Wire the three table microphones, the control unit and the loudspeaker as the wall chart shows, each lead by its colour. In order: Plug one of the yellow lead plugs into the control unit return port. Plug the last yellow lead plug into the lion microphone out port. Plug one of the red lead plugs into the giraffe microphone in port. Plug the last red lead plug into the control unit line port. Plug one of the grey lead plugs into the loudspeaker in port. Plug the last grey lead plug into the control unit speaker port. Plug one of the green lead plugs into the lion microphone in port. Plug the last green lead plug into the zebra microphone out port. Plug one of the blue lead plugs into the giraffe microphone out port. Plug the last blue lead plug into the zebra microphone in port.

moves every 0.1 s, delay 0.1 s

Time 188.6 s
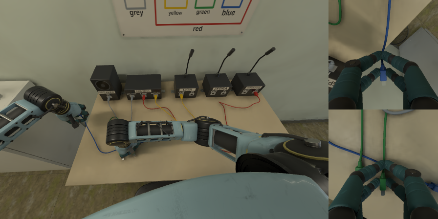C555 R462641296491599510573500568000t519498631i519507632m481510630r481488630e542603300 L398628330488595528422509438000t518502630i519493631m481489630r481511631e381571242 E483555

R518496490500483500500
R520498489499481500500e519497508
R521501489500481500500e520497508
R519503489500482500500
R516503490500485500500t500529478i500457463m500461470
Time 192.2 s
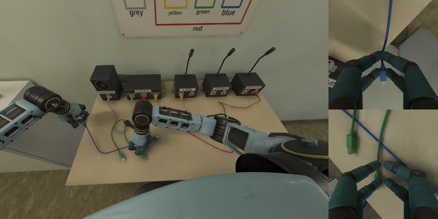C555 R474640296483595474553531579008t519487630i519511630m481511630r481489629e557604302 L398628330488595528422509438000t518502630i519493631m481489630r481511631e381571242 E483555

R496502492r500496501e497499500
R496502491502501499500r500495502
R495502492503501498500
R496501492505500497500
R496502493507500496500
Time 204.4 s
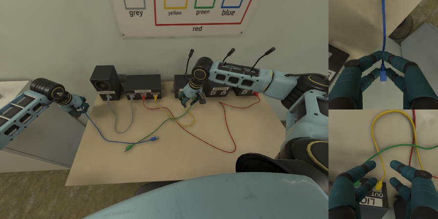C555 R530627352490599509410494456024t518480631i519520631m481520631r481480631e601563308 L393630344487594530424510436000t518502630i519493631m481489630r481511631e386573252 E483555

R470499474509478501500e495502504
R469499474510478500500e492500507
R470499475510478499500e490502508
R470499475510478499500e490504508
R470498475510478499500e486506509
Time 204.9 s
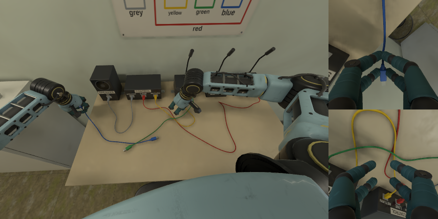C555 R517627342485597519429503430024t518480631i519520631m481520631r481480631e599564310 L393629344487594530424510436000t518502630i519493631m481489630r481511631e386573252 E483555

R470498475510478498500e483506511
R470499475508479497500e479505513
R470499477505479495500
R470500478500480493500
R470501479496480490500
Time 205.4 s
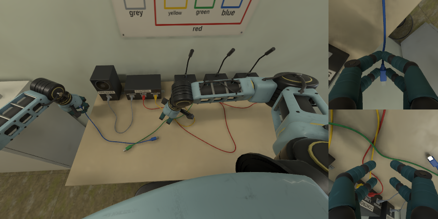C555 R504627332482595525455515412024t518480631i519520631m481520631r481480631e591566315 L393630344487594530424510436000t518502630i519493631m481489630r481511631e386573252 E483555

R471502479493480489500
R471502479492480489500
R471502480491480490500
R471502480491480490500
R470502480491480491500
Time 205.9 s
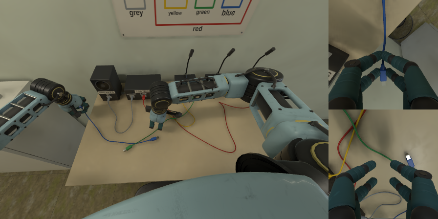C555 R492628323492599511485510402024t518480631i519520631m481520631r481480631e574567322 L393630344487594530424510436000t518502630i519493631m481489630r481511631e386573252 E483555

R470502480490480492500
R470502480489479493500
R470503480489479494500
R470503480489479494500
R469504480488480495500
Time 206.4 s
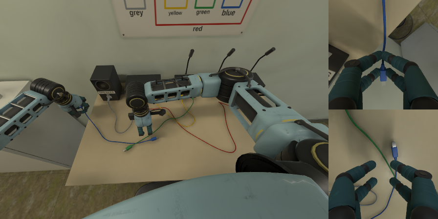C555 R479629315504600495515494401024t518480631i519520631m481520631r481480631e555568324 L393630344487594530424510436000t518502630i519493631m481489630r481511631e386573252 E483555

R469504480488480495500
R469505481487480496500
R472506482488480497500
R476508485489481498500
R483510490491483500500
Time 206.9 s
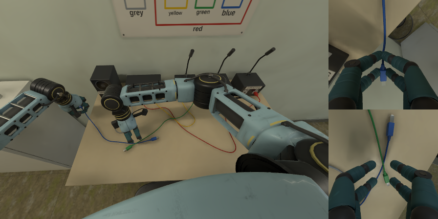C555 R466631307515597479542475413024t518480631i519520631m481520631r481480631e536571320 L393630344487594530424510436000t518502630i519493631m481489630r481511631e386573252 E483555

R490511495494486501500
R497508498497491502500
hold
hold
R501499499500500500500
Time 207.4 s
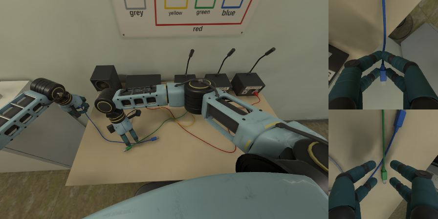C555 R463635305518595475556469423024t518480631i519520631m481520631r481480631e529573316 L393630344487594530424510436000t518502630i519493631m481489630r481511631e386573252 E483555

hold
hold
hold
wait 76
L501495503500501500500
L501491507500503501500
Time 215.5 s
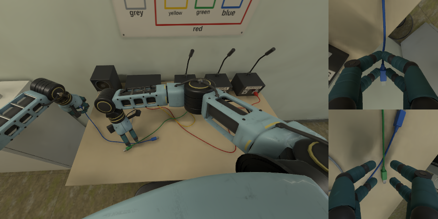C555 R463635305519595475555469423024t518480631i519520631m481520631r481480631e529573316 L393630344487594530424510436000t518502630i519493631m481489630r481511631e386573252 E483555

L500484512499505501500
L499480515499506502500
L500477517499507502500
L499478517500507502500
L500481514500506502500
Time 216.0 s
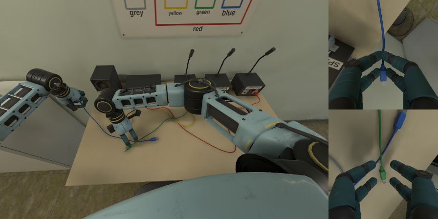C555 R463635305519595475555469423024t518480631i519520631m481520631r481480631e529573316 L392623349488595530419508442000t518502630i519493631m481489630r481511631e388571256 E483555

L500484511500505502500
L501490506
L501494503
hold
hold
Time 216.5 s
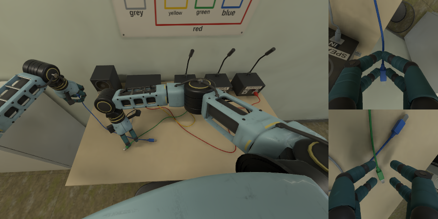C555 R463635305519595475555469423024t518480631i519520631m481520631r481480631e529573316 L392618353487594530416506446000t518502630i519493631m481489630r481511631e390569260 E483555

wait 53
R498504503500492500500t500504500i500496500m500496500r500504500
R495507506500485500500t500504499i500493498m500494498r500507498
R493510508500479500500t500513495i500480492m500480492r500520492
R493510507500479501500t500504498i500494498m500495498r500506498
R495510505501484501500t500510496i500486494m500486494r500514494
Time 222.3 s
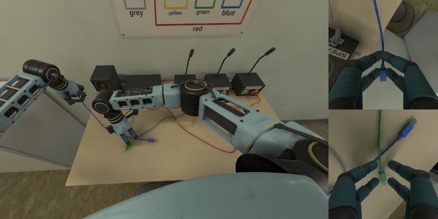C555 R461637306522595477565468431012t518485630i519513630m481513629r481487630e525573314 L392618353487594530416506446000t518502630i519493631m481489630r481511631e390569260 E483555

R498510502t500498502i500502502m500502502r500498502
R500508500t500504499i500493498m500493498r500507498
R502505499t500494503i500510504m500508504r500491504
R504503498500500500500
R506501496i500510504m500509504
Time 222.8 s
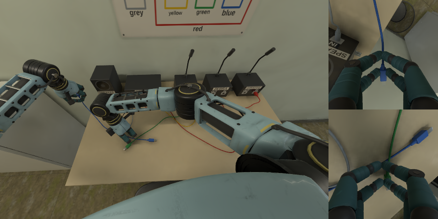C555 R460641308525595481574469441000t518490629i519505627m481507628r481493628e521574312 L392618353487594530416506446000t518502630i519493631m481489630r481511631e390569260 E483555

R508502494m500508503e504498504
R509502493m500508503e506498505
R509503494501500501500e508500505
R508501494502500502500m500504501
R508501494503500504500
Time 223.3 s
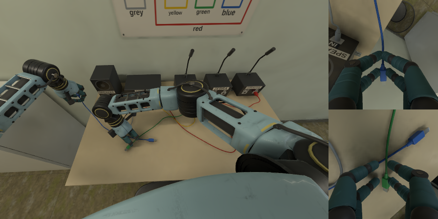C555 R462641306524595481575469441014t518485631i519515631m481518632r481485631e524573313 L392618353487594530416506446000t518502630i519493631m481489630r481511631e390569261 E483555

R508501494505500506500m500499500
R507501495506500508500m500497499
R507502495508500510500
R506502496508500511500
R505502496508501511500
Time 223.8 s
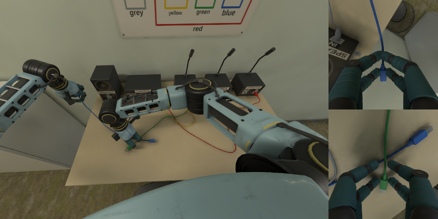C555 R465642304515598488577481439014t518485631i519515631m481517631r481485631e531573317 L392618353488594530416506446000t518502630i519493631m481489630r481511631e390569260 E483555

R504502497507501510500t501500501m500499500
R504502497506500508500
R503502498504500505500
R502501498502500503500
R502501499
